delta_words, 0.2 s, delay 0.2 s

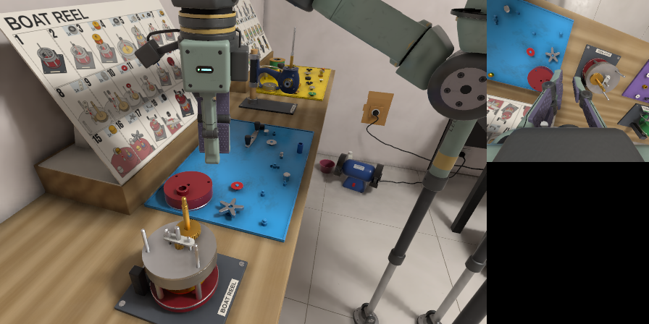R -41 207 355, -1 100 0, -2 0 -100, 18. Camera 387, 1 55 84, 100 -1 0

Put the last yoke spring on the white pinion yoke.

R right 47 down 40 away 79 cw 16
